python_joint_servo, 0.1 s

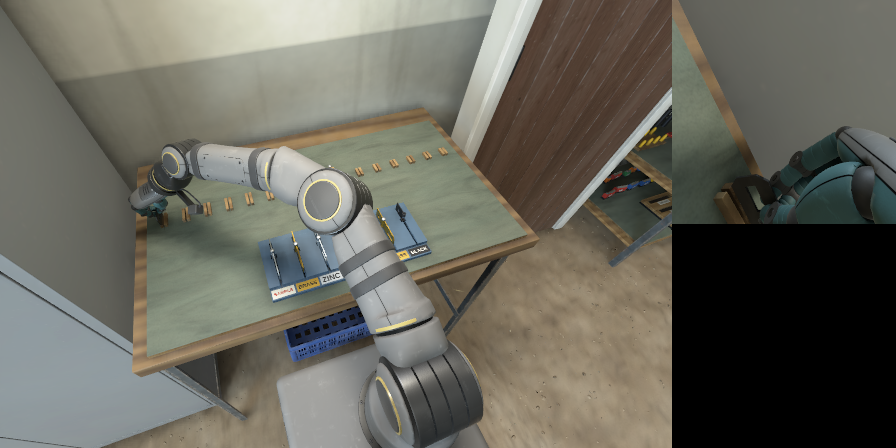R joints -1 66 55 58 -27 34 -65, 596 360 52, 40 7 -91, -1 100 7, 0, tips 13 35 104, 20 45 105, 5 45 105. Torso joints 508. Base. Camera 11 135 623, 58 -20 -79, -32 -95 0
arm.servo_j([-0.022, 1.145, 0.964, 1.015, -0.479, 0.595, -1.130])
arm.gripper.move(0.000)
arm.move_thumb(0.013, 0.035, 0.104)
arm.move_index(0.020, 0.045, 0.105)
arm.move_middle(0.005, 0.045, 0.105)
torso.move(0.508)
base.move(0.000, 0.000, 0.000)

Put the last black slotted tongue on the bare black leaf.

arm.servo_j([0.111, 1.022, 1.011, 1.185, -0.445, 0.594, -1.122])
arm.move_thumb(0.014, 0.044, 0.100)
arm.move_index(0.019, 0.040, 0.104)
arm.move_middle(0.005, 0.040, 0.103)
